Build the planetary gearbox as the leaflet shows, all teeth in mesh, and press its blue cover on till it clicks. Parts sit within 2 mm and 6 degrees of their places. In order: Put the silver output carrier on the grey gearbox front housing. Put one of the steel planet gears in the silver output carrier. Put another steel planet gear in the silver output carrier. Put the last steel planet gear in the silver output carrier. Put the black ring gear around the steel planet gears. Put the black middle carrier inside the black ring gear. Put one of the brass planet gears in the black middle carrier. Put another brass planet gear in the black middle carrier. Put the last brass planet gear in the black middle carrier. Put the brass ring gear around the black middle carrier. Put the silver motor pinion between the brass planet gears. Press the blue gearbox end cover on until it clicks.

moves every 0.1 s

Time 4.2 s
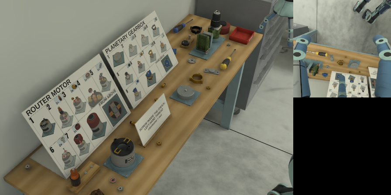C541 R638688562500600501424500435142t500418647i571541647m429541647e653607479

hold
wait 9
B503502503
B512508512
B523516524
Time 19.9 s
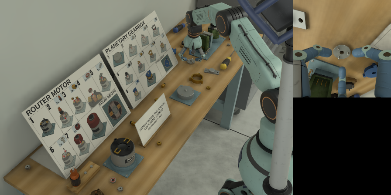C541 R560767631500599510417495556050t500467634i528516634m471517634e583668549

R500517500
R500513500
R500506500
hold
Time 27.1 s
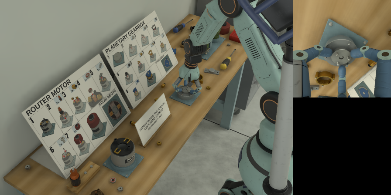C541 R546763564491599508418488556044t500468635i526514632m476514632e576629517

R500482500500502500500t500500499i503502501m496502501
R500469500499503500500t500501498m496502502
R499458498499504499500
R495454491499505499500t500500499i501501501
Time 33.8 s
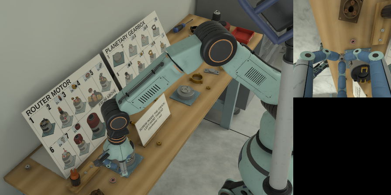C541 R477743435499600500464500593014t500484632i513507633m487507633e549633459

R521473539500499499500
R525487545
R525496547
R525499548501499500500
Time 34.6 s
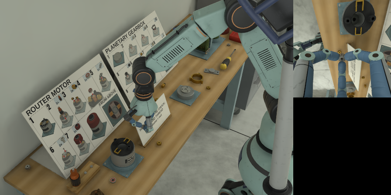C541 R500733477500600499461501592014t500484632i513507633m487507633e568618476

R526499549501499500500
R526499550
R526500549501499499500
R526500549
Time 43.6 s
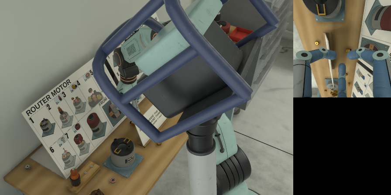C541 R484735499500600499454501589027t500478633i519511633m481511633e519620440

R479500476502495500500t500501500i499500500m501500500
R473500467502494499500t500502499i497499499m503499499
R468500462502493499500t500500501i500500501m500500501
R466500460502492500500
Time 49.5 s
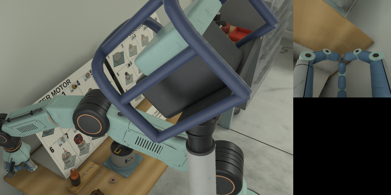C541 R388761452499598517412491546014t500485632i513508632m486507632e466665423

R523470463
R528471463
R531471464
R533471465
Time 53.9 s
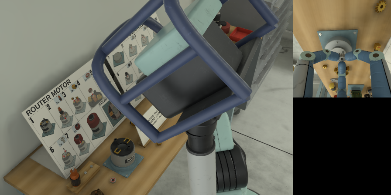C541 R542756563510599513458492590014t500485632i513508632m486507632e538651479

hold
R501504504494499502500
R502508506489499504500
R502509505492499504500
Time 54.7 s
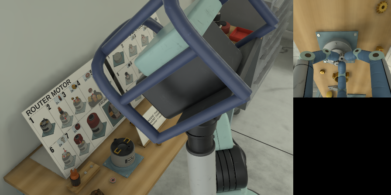C541 R542760564506600503456500590014t500484633i514507632m487507632e540660484

R500502500
hold
hold
Rt500503498i494497496m506498496
R500499500t500501500i498499499m502499499
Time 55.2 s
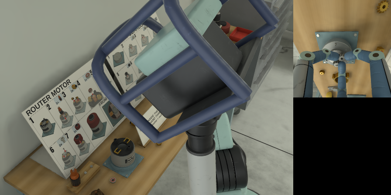C541 R542760564506600503456499590014t500484633i514507632m487507632e540660484

Rt500499500i501501500m499501500
R500498500t500496500i503502500m497502500
R500497500t500494500i505503500m495503500
R500494500
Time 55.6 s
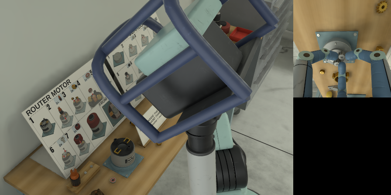C541 R542759564506600503456499590020t500481633i516508632m485509632e540659484

R500488499
R499482495499500501500i501502501m498501501
R494476482
R489472469499500502500i500501500
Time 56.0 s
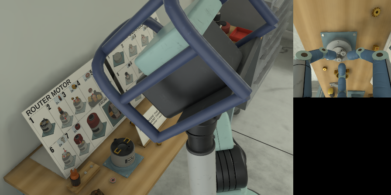C541 R542754562505600503456500590026t500478633i518510633m482510632e540653481

R486470461499500502500
R486470458498500502500
R486470458498500502500
R487472462498500502500
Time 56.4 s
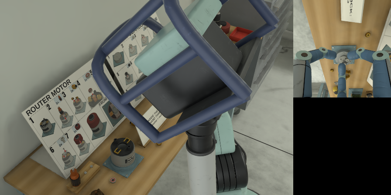C541 R535739543502600502456499590027t500478633i518511632m481510633e537634467

R490478471
R493486481
R497494491
R499499497499500501500
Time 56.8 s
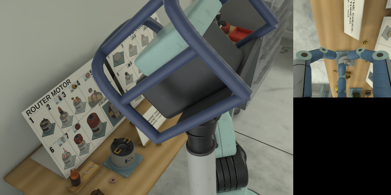C541 R532733534501600501456500590027t500478633i518511632m481510633e536627458

R500500500
hold
hold
B500499500
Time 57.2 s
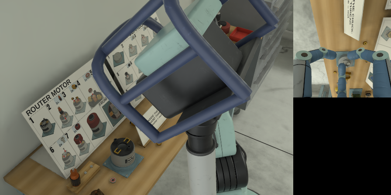C541 R532733534500600500456500590027t500478633i518511632m481510633e536627459

B500498500
B500496500
B500493500
B500491500
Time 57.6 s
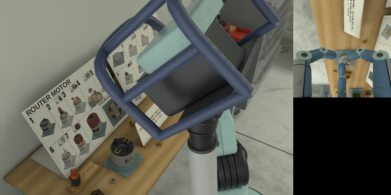C541 R533732535500600500456500590027t500478633i518511632m481510633e537627460

B500490500
B500488500
B500486500
B499485500
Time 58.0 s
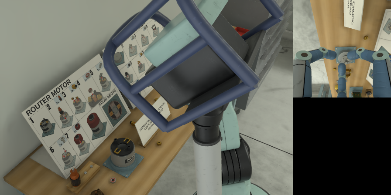C541 R536732539500600500456500590027t500478633i518511632m481510633e540627464

B499483500
B500481500
B500479499
B500478499
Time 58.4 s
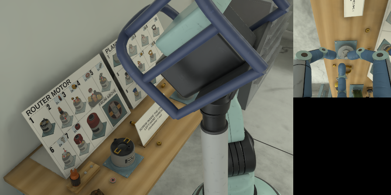C541 R540732546500600500456500590027t500478633i518511632m481510633e544627471

B500477500
B499475500
B499473500
B499472500
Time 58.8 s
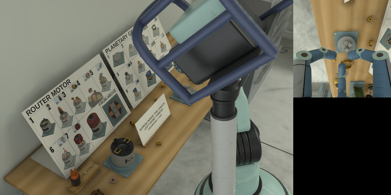C541 R547732557500600500456500590027t500478633i518511632m481510633e550627480

B500470500
B500469500
B500468499
B499467499
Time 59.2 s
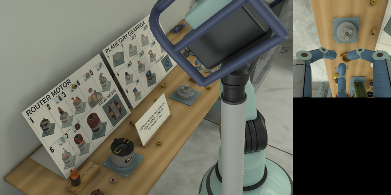C541 R555733568500600500457500590027t500478633i518511632m481510633e558627492

B499466500
B499465500
B500465500
B500463500
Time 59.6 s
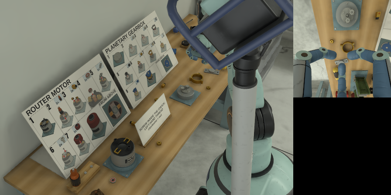C541 R564732581500600500457500590027t500478633i518511632m481510633e566627504

B499462500
B499461499
B499462499
B499461500
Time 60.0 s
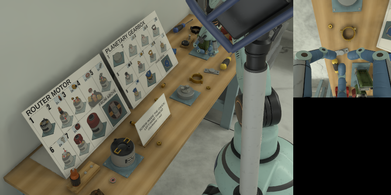C541 R573733595500600500457500590027t500478633i518511632m481510633e576627518

B499461500
B500459500
B500460499
B499460499
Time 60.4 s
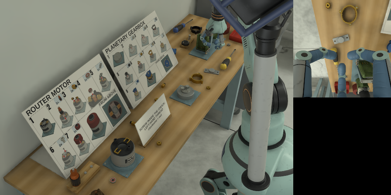C541 R583733610500600500457500590027t500478633i518511632m481510633e585627533

B499460500
B499459500
B499459500
B499459500
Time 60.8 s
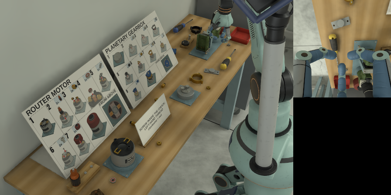C541 R593733625500600500457500590027t500478633i518511632m481510633e595627548

B500460499
B500460499
B499460500
B499462500
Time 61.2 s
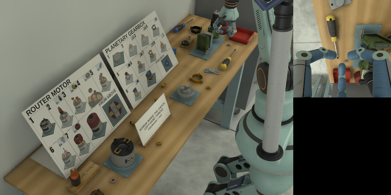C541 R603733639500600500457500590027t500478633i518511632m481510633e605627562

B499462500
B499463500
B500462500
B500463499
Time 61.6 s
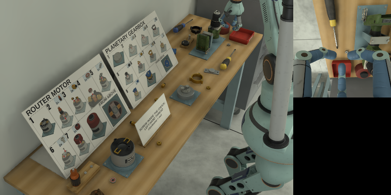C541 R612733653500600500457500590027t500478633i518511632m481510633e614627576

B499465499
B499466500
B499468500
B500469500
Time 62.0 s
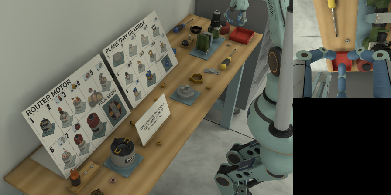C541 R621733665500600500457500590027t500478633i518511632m481510633e623627588

B500469500
B499471499
B499472499
B500473500
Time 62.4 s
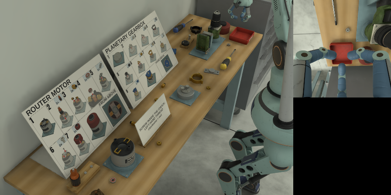C541 R627733674500600500457500590027t500478633i518511632m481510633e630627599

B500475500
B500476500
B499478500
B499480500
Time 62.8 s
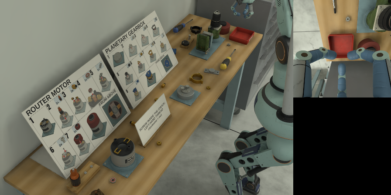C541 R634733684500600500457500590027t500478633i518511632m481510633e636627608

B500481500
B500483500
B500485500
B500487500
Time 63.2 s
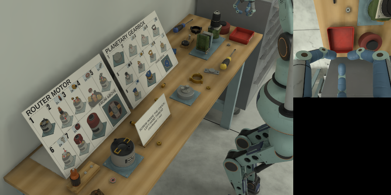C541 R637733689500600500457500590027t500478633i518511632m481510633e640627614

B500488499
B499490499
B499492500
B500494501
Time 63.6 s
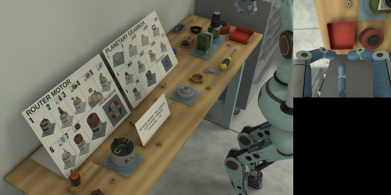C541 R640733693500600500457500590027t500478633i518511632m481510633e643627618

B500496500
B500498500
hold
hold
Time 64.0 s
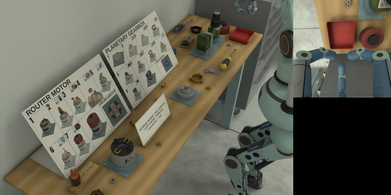C541 R640733694500600500457500590027t500478633i518511632m481510633e643627619

hold
hold
R495504496500497500500t500502499i499499499m502499499
R490509491500493500500t500504498i496498498m505498498
R482515485500488500500t500502499i499499499m502499499
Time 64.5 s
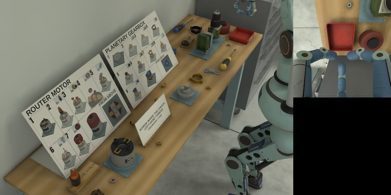C541 R638734692500600500453500588024t500480632i517510632m483510632e642627618

R477520481500485500500t500503499i496498498m504498498
R474523478500483500500t500499501i501501501m498501501
R474524477500482500500
R474524477500482500500i502501502
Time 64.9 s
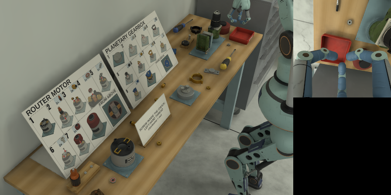C541 R627744683500600500432500574022t500481632i516510632m484509632e637627616

R474526478499482500500
R478529482499482500500
R484532486500483501500
R492527493500487501500
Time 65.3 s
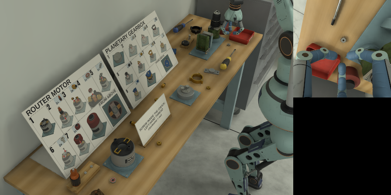C541 R618757675500600500415500553024t500480632i517510633m483510632e631630618

R497519497500492500500
R499510499500496500500
hold
hold
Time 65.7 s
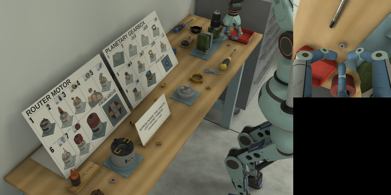C541 R617762674500600500411500546024t500480632i517510633m483510632e630633621

hold
R500504498500498500500
R500509496500496500500
R501514493500495500500
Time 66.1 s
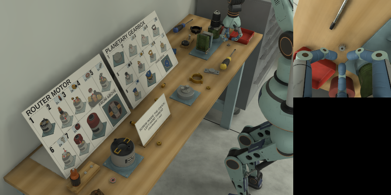C541 R617765673500600500409500542024t500480632i517510633m483510632e629634621

R501516491500494500500
R500515494
R500512498500498500500
R500507499
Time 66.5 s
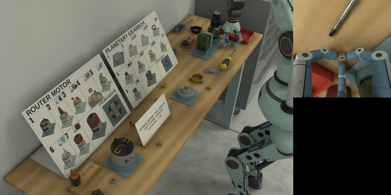C541 R617771671500600500407500538024t500480632i517510633m483510632e628637623

hold
hold
hold
Rt500505500i496497500m504498500
hold
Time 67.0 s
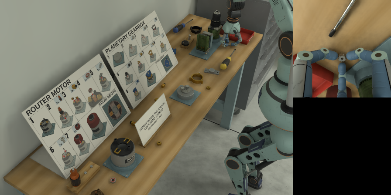C541 R617771671500600500407500538020t500482632i516509633m484509632e628637624

Rt500505500i496497500m504498500
Rt500504500i495498500m504497500
Rt500504500i495498500m504497500
Rt500500499i498499499m501499499
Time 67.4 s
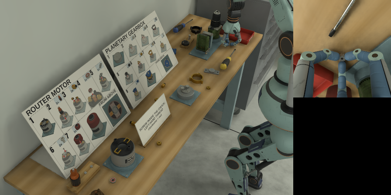C541 R617771671500600500407500538014t500485634i513507634m486508634e628637623

Rt500502497i496497496m504498496
Rt500504496i493496494m507496494
R500496500m508496494
R500488500t500505497m508496495
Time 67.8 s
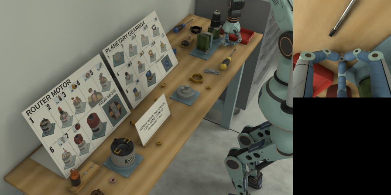C541 R617770671500600500407500538014t500485632i513507633m486507632e628636623

R499478497
R497468491
R493466479500496500500
R488475466500489500500
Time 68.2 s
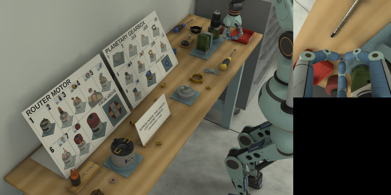C541 R616758666500600500407500536014t500485632i513507633m486507632e630628614

R484485456499485500500
R483494452499484500500
R481498451499483500500
R479498452499483500500
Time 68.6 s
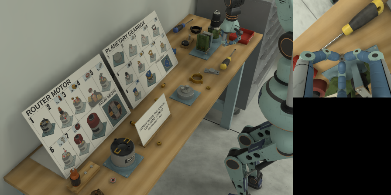C541 R608754646500600500401500512014t500485632i513507633m486507632e628620601

R477498454499484500500
R475499455499484501500
R473499455499484501500
R471499457500484500500
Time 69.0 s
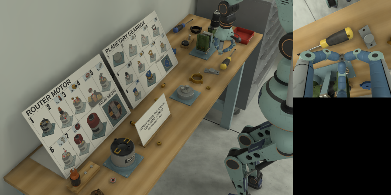C541 R596753624500600500401500485014t500485632i513507633m486507632e625617591

R470499457500484500500
R469499458499483501500
R469499459499484501500
R468500459499484500500
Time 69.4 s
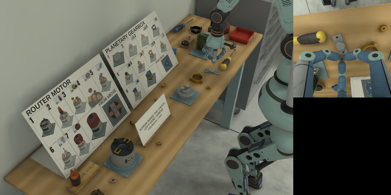C541 R582753605500600501408501461014t500485632i513507633m486507632e621616584

R468500459499484500500
R468500459499484500500
R468499460499484501500
R467499459499483501500i493495494m508497495
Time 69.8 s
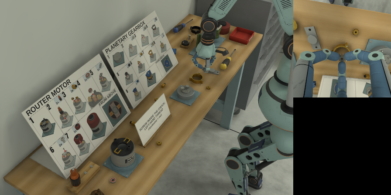C541 R568753587500600500420500440014t500485632i513507633m486507632e614617577

R467499459499484500500
R467500458499484500500
R470500461499485501500
R471500463499485501500
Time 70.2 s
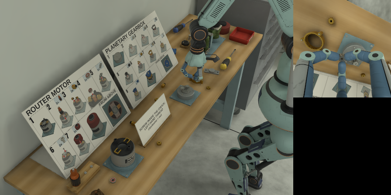C541 R556753571500600500435501424014t500485632i513507633m487507632e607620570

R478503471499488500500
R488509484500492500500
R495509494500495501500
R498505499
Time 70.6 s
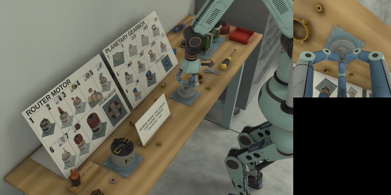C541 R550755563500600500446500416014t500485632i513507633m487507632e602624567

R500501500
R500500500499500500500
hold
hold
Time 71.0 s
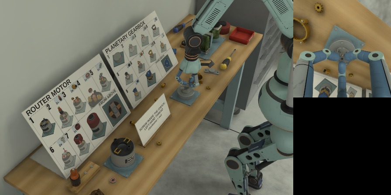C541 R549755563500600499446500416014t500485632i513507633m487507632e601624567

hold
R499503497501500499500
R498505494502501499500
R497507492502501499500
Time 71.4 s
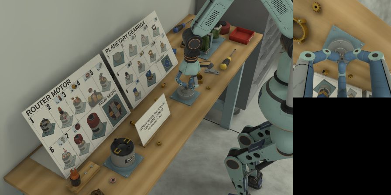C541 R549757561501600501445502416014t500485632i513507633m487507632e600625566

R498506493501501499500
R499506496
R499506498
R499505499
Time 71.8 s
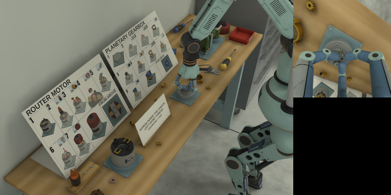C541 R548760560502600502445503417014t500485632i513507633m487507632e597627565

R500504500
R500502500
hold
hold
R500500500500500499500t500504498i494496496m506498496
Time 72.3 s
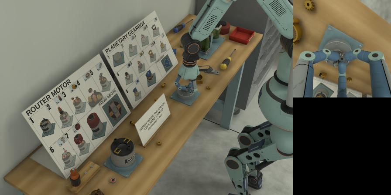C541 R548760560502600502445503417014t500485632i513507633m487507632e597627565

Rt500501499i498499499m502499499
R500499500t500499500i501501500m499501500
R500498500t500497500i503502500m497502500
R500497500t500494500i505503500m495503500
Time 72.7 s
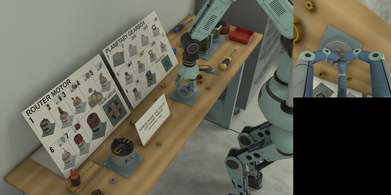C541 R548760560503600502445503417016t500484632i514507633m486508632e597627565

R500494500t500484501i514508500m486508501
R500488500t500483506i520512510m481511510
R500481501t500482510
R500470506500499500500
